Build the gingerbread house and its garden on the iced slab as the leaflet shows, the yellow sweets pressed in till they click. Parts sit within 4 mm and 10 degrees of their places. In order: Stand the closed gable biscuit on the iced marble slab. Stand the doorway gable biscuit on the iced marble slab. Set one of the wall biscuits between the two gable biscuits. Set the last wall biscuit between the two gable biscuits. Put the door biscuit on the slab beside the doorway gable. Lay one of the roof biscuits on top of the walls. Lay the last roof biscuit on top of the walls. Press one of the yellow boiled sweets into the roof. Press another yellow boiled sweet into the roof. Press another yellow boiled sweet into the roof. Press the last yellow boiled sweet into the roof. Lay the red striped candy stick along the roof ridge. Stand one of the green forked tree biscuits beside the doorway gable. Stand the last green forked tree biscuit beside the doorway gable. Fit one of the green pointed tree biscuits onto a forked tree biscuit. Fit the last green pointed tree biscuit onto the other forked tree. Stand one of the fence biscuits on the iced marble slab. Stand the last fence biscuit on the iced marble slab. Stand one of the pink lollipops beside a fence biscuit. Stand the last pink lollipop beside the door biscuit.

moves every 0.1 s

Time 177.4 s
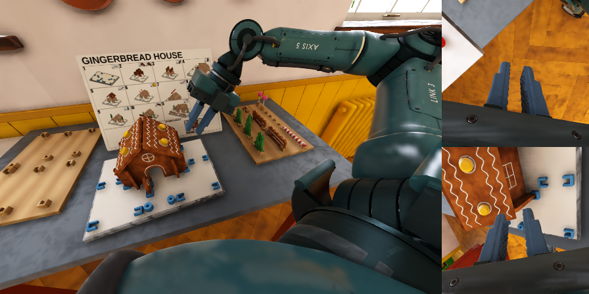C543 R484556326447583481577556529020e588519327 L376521244500600500580500440015e388500178 E468543

R550510520503500490500
R550511519503500490500e524513484
R550511519503501490500
R550511519504501490500
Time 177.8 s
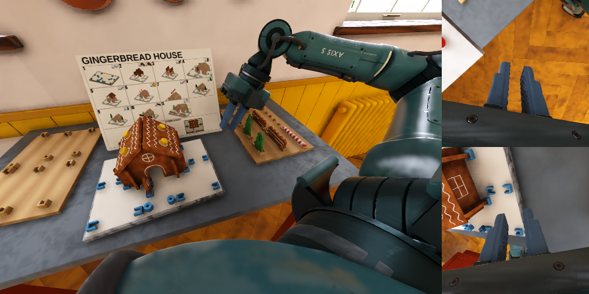C543 R506560335459590486585543531020e599526320 L376521244500600500580500440015e388500178 E468543

R550512519504500489500
R550511519503500489500
R550511519503500490500
R550512519504500490500
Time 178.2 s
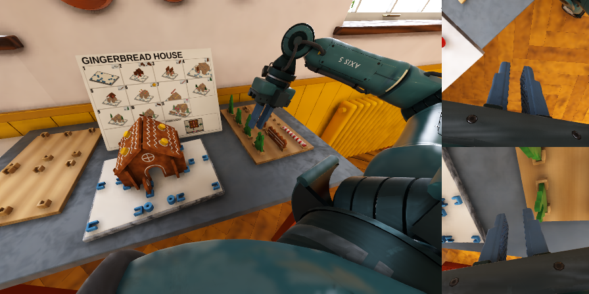C543 R528565344473596491590529533020e606534314 L376521244500600500580500440015e388500178 E468543

R550513519504501489500
R550513519503501489500
R550513519503500490500
R549515519503500490500
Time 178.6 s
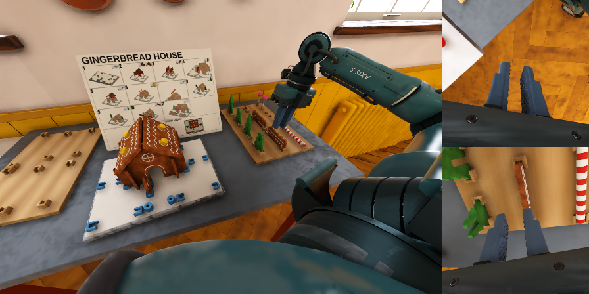C543 R550570352487599497593514533020e611541308 L376521244500600500580500440015e388500178 E468543

R547516518503501490500
R538517515503501492500e504513490
R528518511503500494500
R515511507
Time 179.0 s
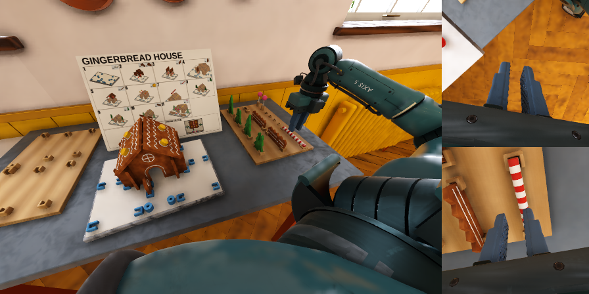C543 R566578359498600501595502533020e613546303 L376521244500600500580500440015e387500178 E468543

R505504502500500498500
hold
hold
R500508501
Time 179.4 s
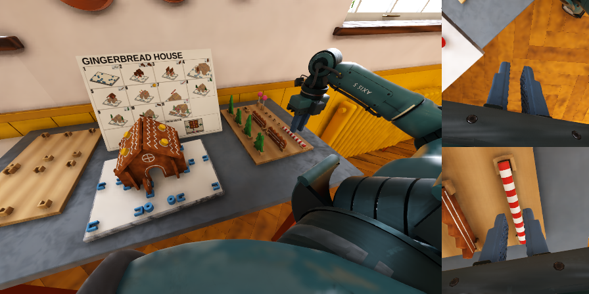C543 R567579360499600501595500533020e613546303 L375522244500600500580500440015e387500178 E468543

R501515501
R501517500
R500514500501500500500
R500509500
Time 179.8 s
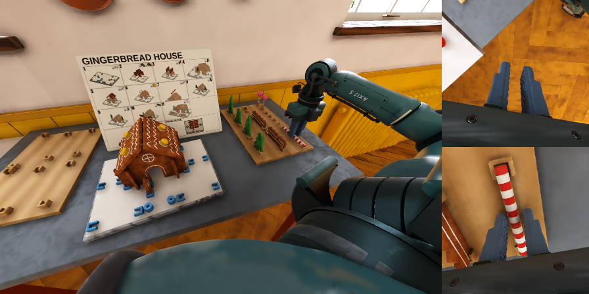C543 R567586360499600502594500533020e614547302 L376522244500600500580500440015e387500178 E468543

hold
hold
hold
R500500500500500500490
hold
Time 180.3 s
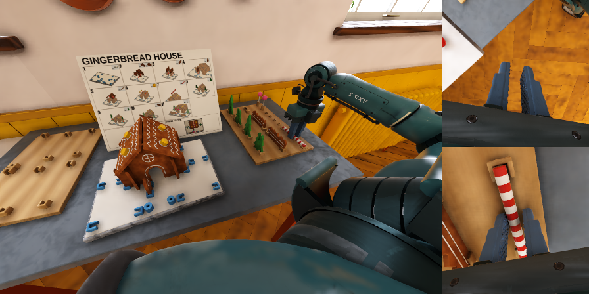C543 R567586360499600502595500533015e614547302 L376522244500600500580500440015e387500178 E468543

hold
hold
R500495500
R500486500
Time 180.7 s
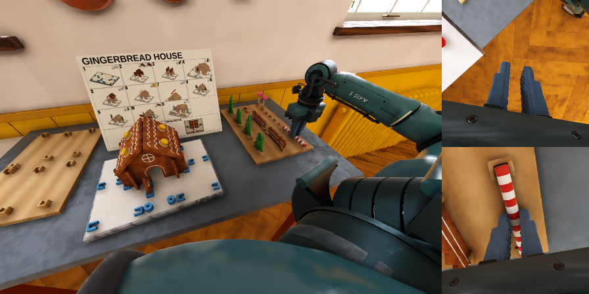C543 R567585360499600502595500533012e614547302 L376522244500600500580500440015e387500178 E468543

R497474499
R492464498
R482462495
R470467491
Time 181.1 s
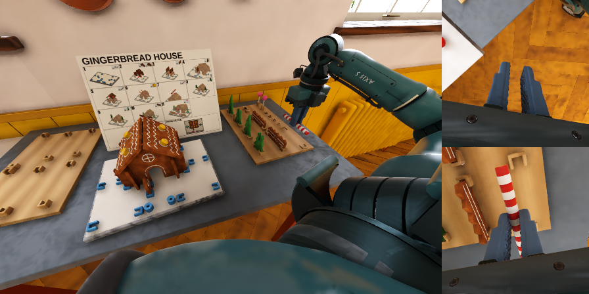C543 R562570358499600502595500533012e612543306 L376522244500600500580500440015e387500178 E468543

R459475488
R453483486
R451489485
R451491485499499500500
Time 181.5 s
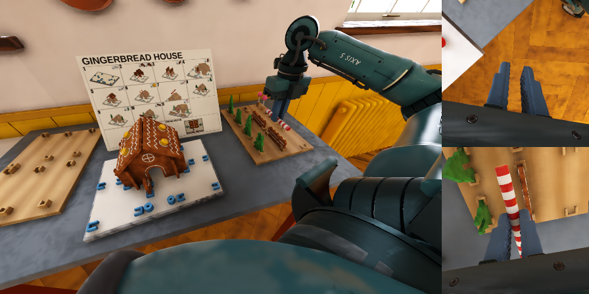C543 R541563351500600502594499533012e605533315 L376522244500600500580500440015e387500178 E468543

R450491485e475471521
R450492485e473469519
R450491485e470471518
R450491485e466471517
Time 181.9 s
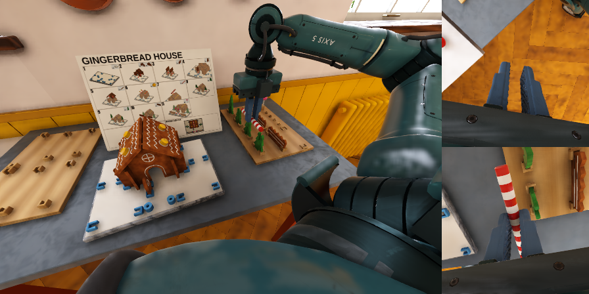C543 R519559344501600501594499534012e593519324 L376521244500600500580500440015e388500178 E468543

R450491485500499501500
R450491485
R450491485
R450491486
